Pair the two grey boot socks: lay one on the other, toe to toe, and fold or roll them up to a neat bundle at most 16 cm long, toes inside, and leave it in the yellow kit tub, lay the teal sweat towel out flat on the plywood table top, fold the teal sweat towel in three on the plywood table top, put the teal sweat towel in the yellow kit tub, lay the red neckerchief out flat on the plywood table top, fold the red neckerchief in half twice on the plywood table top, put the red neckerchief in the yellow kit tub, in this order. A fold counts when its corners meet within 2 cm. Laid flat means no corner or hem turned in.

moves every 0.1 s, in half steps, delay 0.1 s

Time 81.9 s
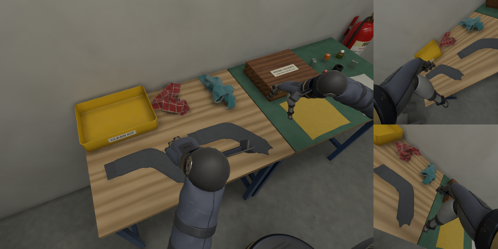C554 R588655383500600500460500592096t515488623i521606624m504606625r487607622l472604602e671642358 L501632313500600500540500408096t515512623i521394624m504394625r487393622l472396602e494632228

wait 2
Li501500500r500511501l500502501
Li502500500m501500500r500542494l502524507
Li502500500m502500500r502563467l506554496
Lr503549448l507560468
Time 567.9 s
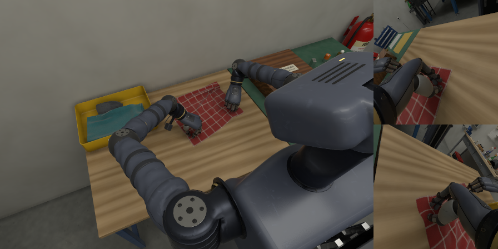C554 R560716430499600498477498403006t515523624i522546624m506543623r490540564l479539558e601641395 L506715390502600500402502518003t515472625i524453625m506453625r490460566l478461560e451639333

Rt501510498m500498499r500500497l501501498 L503514497499502498500t500489499
Rt501506499i499497498l501501498 Lt500489499
Rt501506499i499497499r500500497l500500498 L505514497t501489499
Rt501507499l500500498 Lt501488499
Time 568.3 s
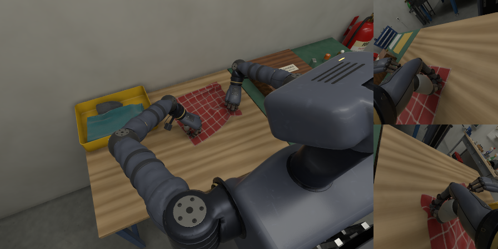C554 R560716430499600498477497403000t515533622i522543623m506540622r490540561l479540555e601642395 L506715390502600500402502519000t514467626i524453625m506453625r490460566l478461560e451639333

Rr500501497l500500498 Lt501487498
Rl500501498 Li500501500m500501500
Rr500501498l500501498 Lt501486496i499503499m500504498r500500499l501500499
Rr500501498 Lt502482494i498505498m499506497r500500497l501500497
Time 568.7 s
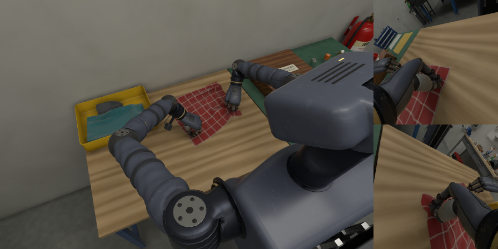C554 R560716430499600497477497403000t516534622i523544623m506540622r490541558l478541552e601642395 L506715390502600500402502519000t514463626i524454624m506453626r490460566l479461559e451639333

R500508500l500501499 Lt502479492i497506497m499507496
Rr500501499 Lr500500497l501500497
Rr500502499 Lr500500497
Lr500500497l500500498
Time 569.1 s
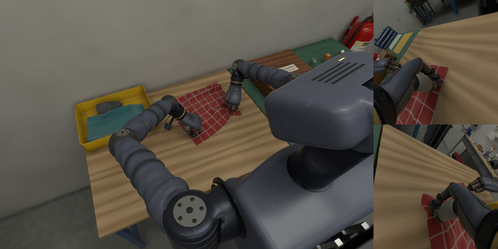C554 R560716430499600497477497403000t516535622i523544623m506540622r490542556l478542551e601642395 L506715390503600500402503519000t514461625i523454624m507454625r490460562l479461556e451639333

Lr500500497l500500498
Lr500500497l500500498
Ll500499498
Lr500499498l500499498
hold
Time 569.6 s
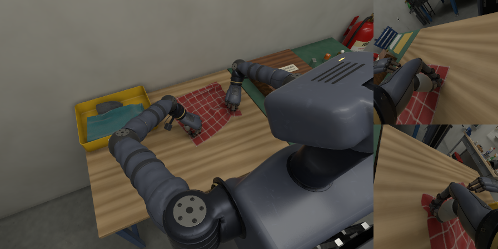C554 R560716430499600497477497403000t516535622i523544623m506540622r490543556l478542551e601642395 L506715390503600500402503519000t514461625i523454624m507454625r490460558l479460552e451639333

Ll500499499
L503514497r499499499l500499499
hold
Lr500499499l500499499
Lr500499499
Lr500498499
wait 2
R498504500t500502500i500501500m500503501r500500501 L504510499t502486495i499502500m499503498r500500501l500500501
R496496499t500490502i502516504m502518504r500499502l500499501 L506502501t501504499i503486503m501486501r500501502l501501504
R493486502t499478503i503534504m503537505r500498505l500499504 L505490505t501521500i504468503m501466503r500502505l501502506
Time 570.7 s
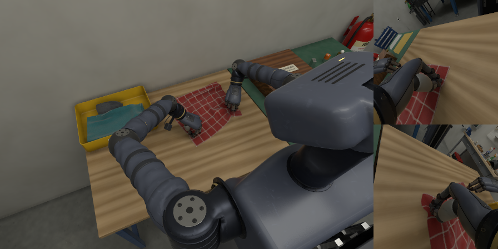C554 R560716430499600497477497403000t516534622i523545624m506543623r490543556l478542551e601642395 L506716391503600500402503519000t515460625i523453625m507453625r490457556l478458551e452639333

R491474504t499474502i502536502m501539503r500498509l501498505 L504478509t500530500i502467501m501469501r500502508l501502506
R491474502i500526498m498524499r500498507 L502476507t499527500i500475499m498482499l500501502
R494482499i498513498m498513498r500499505 L501482504i497489498m498489498r500501505l500500502
Rl500500502 Lm499493499r500500502l500500502
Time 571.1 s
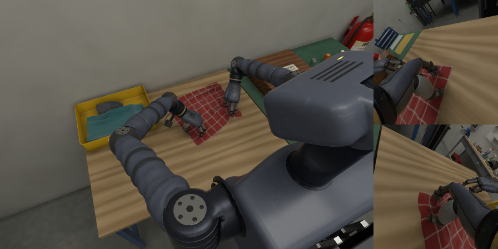C554 R558712430499600497477497403059t515509625i525583626m507583626r490540565l479539556e601640396 L507712392503600499402503519055t515489625i526417626m507421626r490459564l479460557e452637334

Lt500501499r500500501
R500500500l500500502 Li500499500
Rl500500502 Ll500501501
R500500500
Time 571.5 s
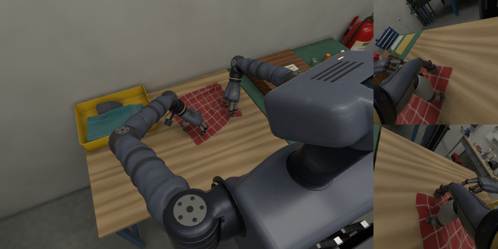C554 R558711430499600497477497403065t515507625i524587626m506587626r490540566l478539559e601639396 L507711392503600499402504519062t515491624i524415625m506414626r490460566l478461559e452637334

R500506500 L500506498
R500514500 L500512500e503500503
R500522500 L500520500
R500526500 L500526502
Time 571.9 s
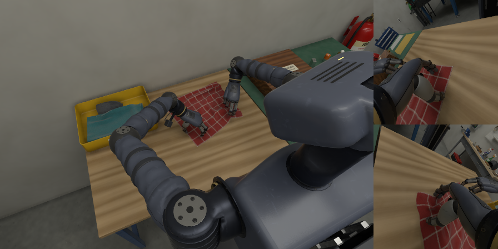C554 R558714430499600497477497403065t515507625i524587626m506587626r490540566l478539559e600641396 L507713392503600499402503519062t515491624i524415625m506414626r490460566l478461560e452638334

R500524498 L500526500
R500516498 L500516500
R500514500 L500514498
R500514502t500504500i500497500m500496500 Lt500495501i500504500m500504500
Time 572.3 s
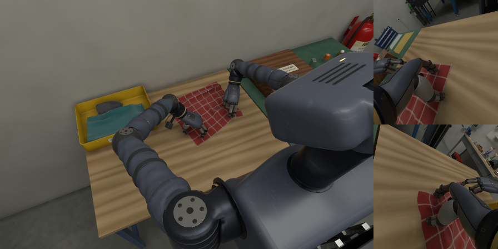C554 R558716430499600498477498403066t515506624i524587626m506587626r490540566l478539559e598642395 L507716392503600500402503519063t514492624i524415625m506414626r490460566l478461560e454639335

Rt500505500i500496500m500495500 L498514501t501493501i500505500m500505500
R502514500i500496500m500495500 Li500505500m500505500
Rt499505500i500496500m500495500 Lt500495500i500505500m500506500
Ri500495500m500495500 Lt500495500i500505500m500505500
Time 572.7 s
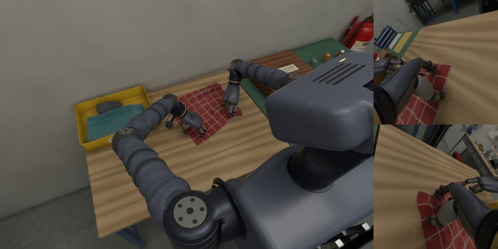C554 R558716430499600499477498403059t515508624i524582626m506582626r490540566l478539559e598642395 L507716392502600500402502519055t515491624i524421625m506421626r490460566l478461560e454639335

Rt500506500i500495500m500495500 Li500505500m500506500
Ri500495500m500495500 Lt500499500i500505500m500506500
Ri500494500m500494500 Li500505500m500506500
Ri500494500m500495500 Li500506500m500506500
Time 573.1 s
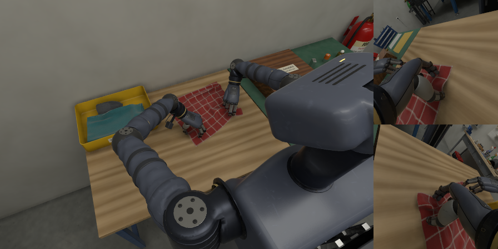C554 R558716430499600499477498403052t515508624i524575626m506575626r490540566l478539559e598642395 L507716392502600500402502519049t515491624i524427626m506428626r490460566l478461560e454639335

Rt500502501i500494500m500495500 Li500506500m500506500
Ri500494500m500495500 Li500506500m500506500
Rt500502500i500494500m500494500 Li500506500m500506500
Rt500501500i500494500m500494500 Li500506500m500506500
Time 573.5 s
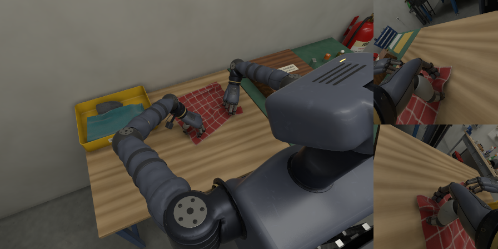C554 R558716430499600499477498403046t515507625i524568626m506569626r490540566l478539559e598642395 L507716392503600500402503519042t515492624i524434626m506435626r490460566l478461560e454639335

Ri500494500m500494500 Li500506500m500506500
Ri500493500m500494500 Li500507499m500506499
Ri500493499m500494499 Li500502499m500506499
Ri500493499m500494499 Lm500505500
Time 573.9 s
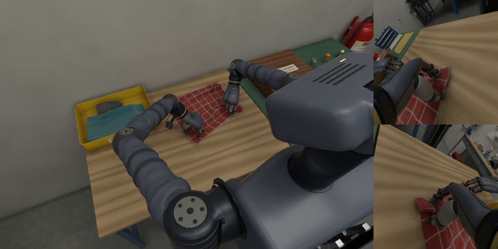C554 R558716430499600498477498403040t515507624i524560626m506563625r490540566l478539559e598642395 L507716392503600500402503519036t515492624i524440625m506443625r490460566l478461560e454639335

Ri500494500m500495500 Lm500504500
Rm500495500 Lm500505500
Ri499495500m500495500 Lm500505500
Ri499494499m500495500 Lm500505500
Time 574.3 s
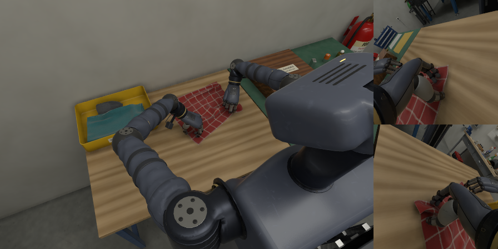C554 R558716430499600498477498403033t515507624i524554626m506557625r490540566l478539559e598642395 L507716392502600500402502519033t515491624i524438625m506449625r490460566l478461560e454639335

Ri500494499m500495500 Lm500505500
Ri500495499m500495500 Lt501489500i499502500m500501499l501500499
Rm500495500 Lt501483499i499505499m500503498r500500497l501499498
Rm500495500 Lt501478498i499507498m499505497l501500497
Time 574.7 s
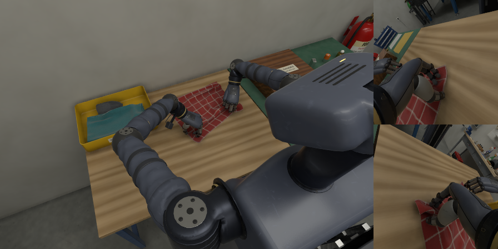C554 R558716430499600498477498403027t516507624i524547625m506551625r490540566l478539559e598642395 L506716392502600500402502519028t515489624i523440625m506453624r490460565l479461559e454639335

Rt499510500m500499500 Li499506498r500500497l501500497
Rt500516499i499497498m500498498r500500498l501500499 Lt501482498i499505499m499505498r500500497
Rt500522498i498494498m499495497r500500497l501500497 Lt501487498i500504500m500504499r500500497l501500498
Rt501522498i498495498m499494497 Li500504500r500500497l500500498
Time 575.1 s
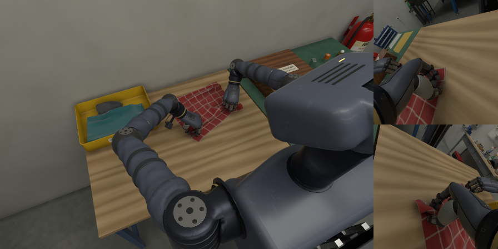C554 R558716431499600499477498403014t515516624i523543623m506547623r490540565l479540558e598642395 L506716393502600500402502519005t515473623i522447623m505459622r490460561l479461556e454639334

Rt501517498m500495498r500500497l501500497 Lt501491499i500504500r500500497l500500498
Rt501511498m500496499r500500497 Lt501490498i500504499l500500498
Rt501510498r500500497l500500498 Lt501490498i500504499r500499498l500499498
Rr500500497l500500498 Lt501489498i499504499
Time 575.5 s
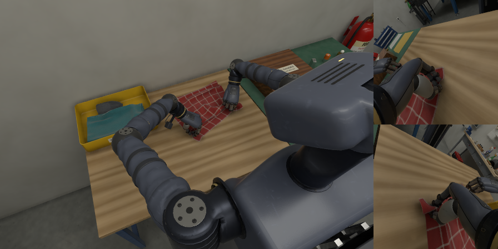C554 R558716430499600498477498403001t515527623i522542623m506543623r491540561l479540555e598642395 L506716393503600500402503519001t516471623i523452623m506458623r491460558l479461553e454639334

Rt501510498r500500497l500500498 Li499503500r499499498l500499499
Rt501511498l500501498 Ll500499499
Rr499501498l500501498 Li500503500r500499499
Lt501489497i500503499l500499499
Rl500501499 L502514499r500498499
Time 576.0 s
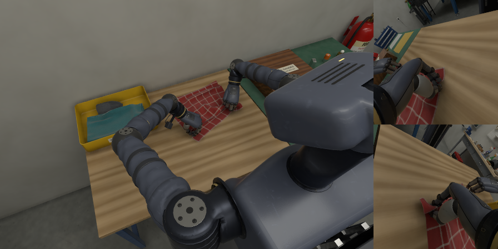C554 R558716430499600498477498403001t515527623i522543623m506543623r490540558l479541552e598642395 L506716393503600500402503519000t516470623i523453624m506458623r490458557l478459551e454639334

Rr500501499
Rl500501499
Rr500502499
hold
R500514498
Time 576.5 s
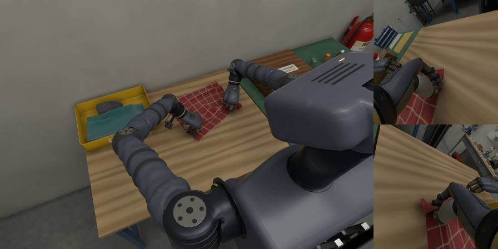C554 R558716430499600498477498403001t515527623i522543623m506543623r490542556l478542551e598642395 L506716393503600500402503519000t516470623i523454623m506457623r490457556l478458551e454639334

hold
hold
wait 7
R500500498498500501500 L500500500500500500500
R498480501501502502500 L497482505504502501500
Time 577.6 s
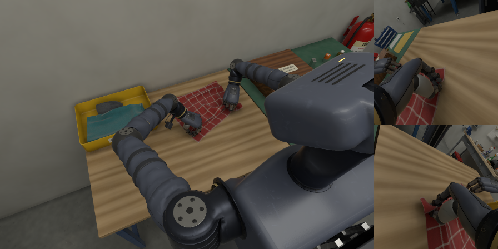C554 R558716430499600498477498403001t516528623i522543623m506544623r490542556l478542551e598642395 L506716393503600500402502519000t516470623i523454623m506457623r490457556l478458551e453639334

R492448506507504504500e548466512 L488448514508502502500
R488418505511506507500e558450515 L482418516511504505500e476446498
R487404503512506509500 L479404517513504505500e476436498
R486400507512508509500 L476402521513504505500e478436497
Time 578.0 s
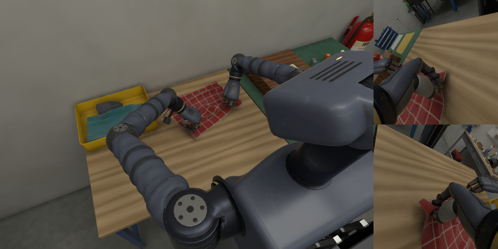C554 R556704432496600504474503403000t516530623i522543623m506542622r490542556l478542551e610633398 L503704396500600506402498521000t516469623i523453624m506457623r490457556l478458551e449629334

R483402510513508507500 L475402525515504508500
R481404512513508507500 L472404528515506508500
R481404512515508508500 L472404528515506508500
R481404512515508508500e520454501 L470404528515504508500e490446498
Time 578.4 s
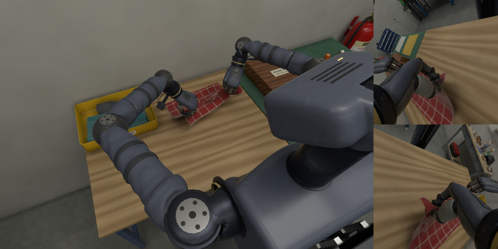C554 R552682434490598514469511406000t516530623i522543623m506542622r490542556l478542551e617624399 L498683402495598517403491524000t516469623i523453624m506457623r490457556l478458551e445618332

R481404512515506508500e514452502 L470402528515504508500e496446499
R481404510514506510500e510456501 L470404528515506508500e500450498
R481406512512506509500e505460497 L472406528513506507500e504454499
R481406512513506507500e500460500 L472406528513504507500e507450498
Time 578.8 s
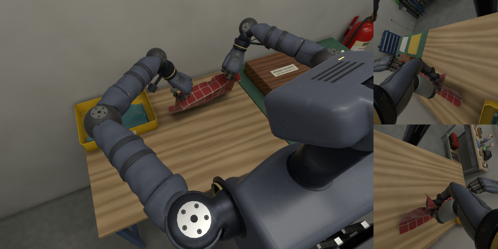C554 R547662437485596526463518409000t516530623i522543623m506542622r490542556l478542551e619615399 L491662408490595528405483526000t516469623i523453624m506457623r490457556l478458551e445607332

R481408510511506507500e494460500 L475408527513504505500e510456502
R483414508511506505500e492462500 L476416523511504505500e512462503
R488436507509504504500e492470500 L481436518507502504500e512470503
R490460506505502503500 L487458511505500503500
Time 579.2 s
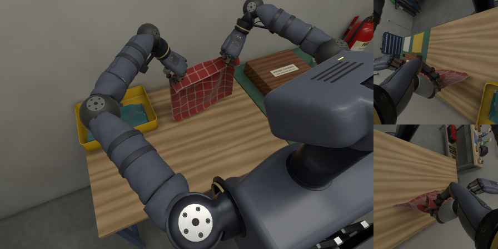C554 R543642439482592534458524412000t516530623i522543623m506542622r490542556l478542551e618607399 L485643413487592536407477527000t516469623i523453624m506457623r490457556l478458551e447598332

R495480503 L494480507
Li499503499
hold
hold
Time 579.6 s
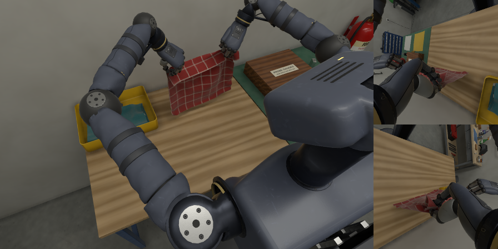C554 R543639440481592535457525413000t516530623i522543623m506542622r490542556l478542551e617606399 L484639415486592538407475527000t516469623i523453624m506457623r490457556l478458551e448597332

hold
hold
hold
hold
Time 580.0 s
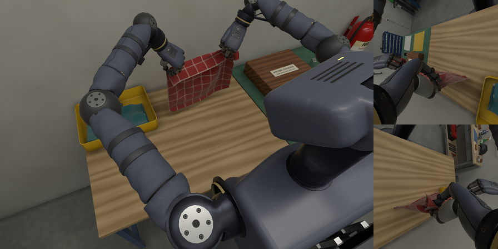C554 R542639440481592535457525413000t516530623i522543623m506542622r490542556l478542551e617606399 L484639415486592538407475527000t516469623i523454624m506457623r490457556l478458551e448597332

hold
R500500500
hold
hold
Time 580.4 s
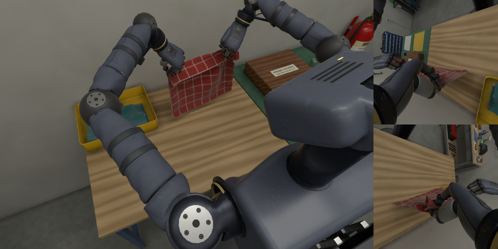C554 R543639440481592535457525413000t516530623i522543623m506542622r490542556l478542551e617606399 L484639415486592538407475527000t516469623i523454624m506457623r490457556l478458551e448597332

hold
hold
hold
hold
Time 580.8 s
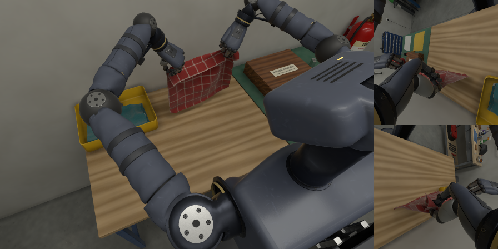C554 R542639440481592535457525413000t516530623i522543623m506542622r490542556l478542551e617606399 L484639415486592538407475527000t516469623i523454624m506457623r490457556l478458551e448597332

hold
hold
hold
hold
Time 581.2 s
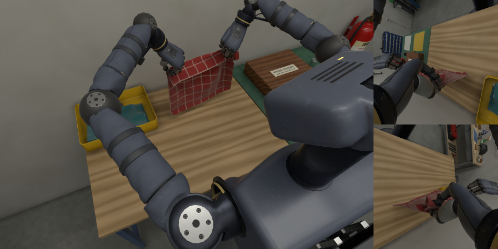C554 R542639440481592535457525413000t516530623i522543623m506542622r490542556l478542551e617606399 L484639415486592538407475527000t516469623i523454624m506457623r490457556l478458551e448597332

hold
hold
hold
hold
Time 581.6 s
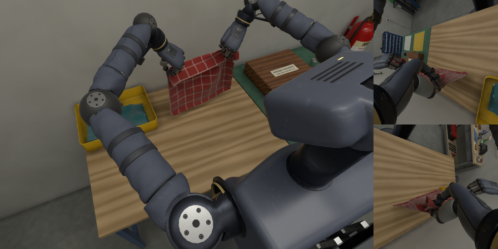C554 R542639440481592535457525413000t516530623i522543623m506542622r490542556l478542551e617606399 L484639415486592538407475527000t516469623i523454624m506457623r490457556l478458551e448597332

hold
hold
hold
hold
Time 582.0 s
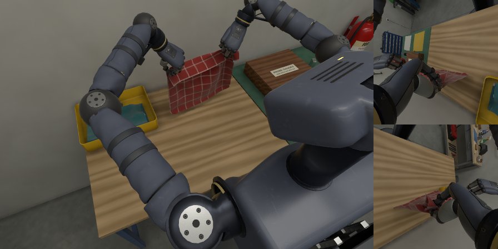C554 R542639440481592535457525413000t516530623i522543623m506542622r490542556l478542551e617606399 L484639415486592538407475527000t516469623i523454624m506457623r490457556l478458551e448597332

hold
hold
hold
hold
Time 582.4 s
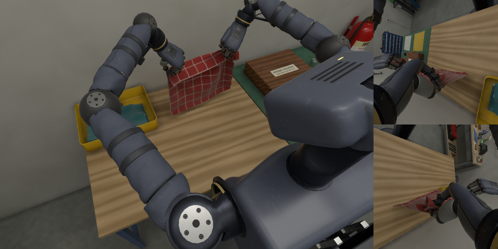C554 R542639440481592535457525413000t516530623i522543623m506542622r490542556l478542551e617606399 L484639415486592538407475527000t516469623i523454624m506457623r490457556l478458551e448597332

hold
B498500500
B489500500
B474500500
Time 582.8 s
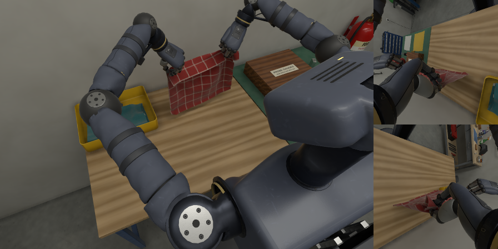C554 R543639440481592535457525413000t516530623i522543623m506542622r490542556l478542551e618606397 L484639414486592538407475527000t516469623i523454624m506457623r490457556l478458551e448597331

B460500500
B455500499
B459500499
B471500500
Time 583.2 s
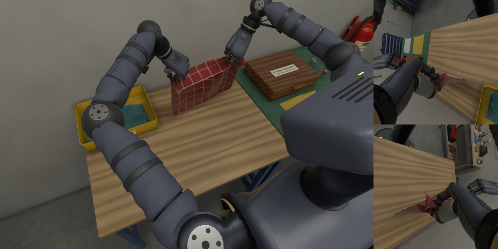C554 R549639425481592535457525413000t516530623i522543623m506542622r490542556l478542551e626606381 L491639399486592538407475527000t516469623i523454624m506457623r490457556l478458551e455597315

hold
hold
hold
hold
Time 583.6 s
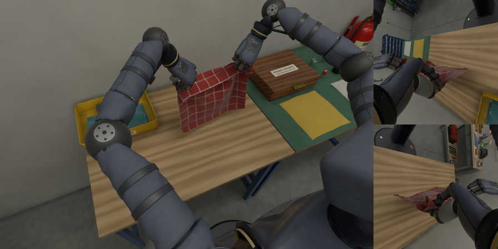C554 R551639421481592535457525413000t516530623i522543623m506542622r490542556l478542551e626606378 L493640395486592538407475527000t516469623i523454624m506457624r490457556l478458551e457597312

hold
hold
R504494491502502500500
hold
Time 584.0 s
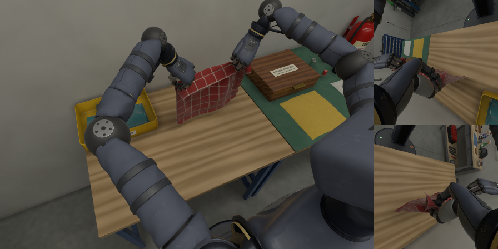C554 R552638419481591536457525413000t516530623i522543623m506542622r490542556l478542551e626606378 L494638394486591538407475527000t516469623i523454624m506457623r490457556l478458551e457597312

hold
R499504506
R501496496
R502494492
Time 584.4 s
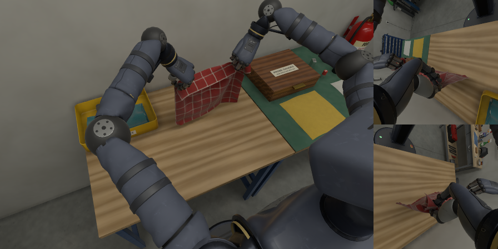C554 R551639421482592536457525413000t516530623i522543623m506542622r490542556l478542551e626606379 L493640395486592537407475527000t516469623i523454624m506457623r490457556l478458551e457597312

hold
hold
hold
R503512497498500500500 L501512496498500500500
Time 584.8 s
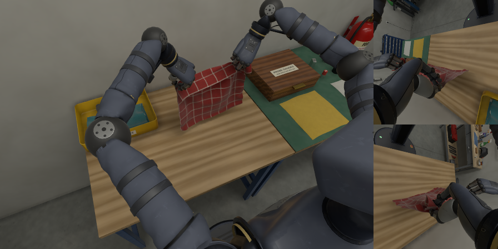C554 R551639420482592536457525413000t516530623i522543623m506542622r490542556l478542551e626606378 L493639395486592538407475527000t516469623i523454624m506457623r490457556l478458551e457597312

R507524489 L503524488
R513544481494500499500 L505542481494500499500
R518562471493500496500 L507558473493500496500
R522572462489500495500 L512572462491500496500e475530483
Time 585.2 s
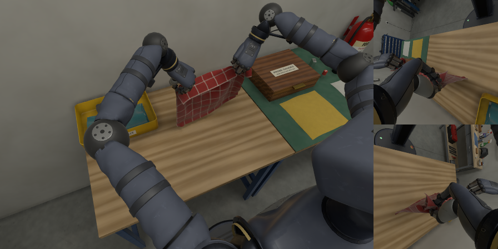C554 R553646417482593533457523413000t516530623i522543623m506542622r490542556l478542551e631611378 L494646392487593535407477528000t516469623i523454624m506457623r490457556l478458551e454602311

R524574453487500495500 L516574453489500495500e474528479
R527572441487500495500 L522570439485500494500e475528477
R529568433485500494500 L527568433485500492500
R531564427485500494500e541524486 L531564427485500492500
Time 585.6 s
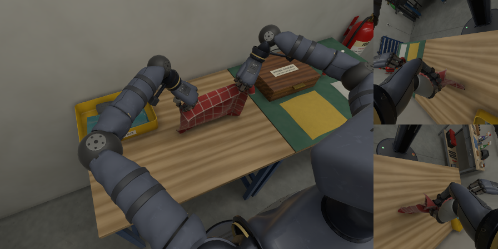C554 R559662406486596525458517411000t516530623i522543623m506542622r490542556l478542551e639618376 L498662380491596526406483529000t516469623i523454624m506457623r490457556l478458551e448608306

R531562427485500494500e541518484 L531562427485500494500
R531562427485500494500 L531562427485500494500
R531562425485500494500 L531562425485500494500
R531560427485500494500 L529558427485500492500e485528480
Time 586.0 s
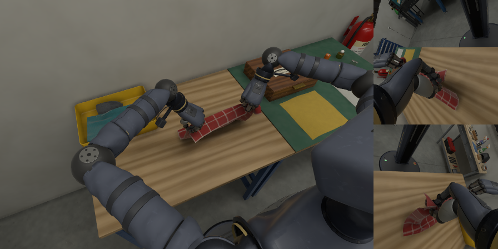C554 R566675390491599514458509410000t516530623i522544623m506542622r490542556l478542551e648623372 L505675364495599516405491531000t516469623i523454624m506457623r490457556l478458551e444615301

R530558431483500494500 L528558429485500492500
R528556431483498494500 L528558431484500492500
R527556433483500494500 L529556433484502492500
R529552435484500492500e520516487 L527552435483500494500e497528489
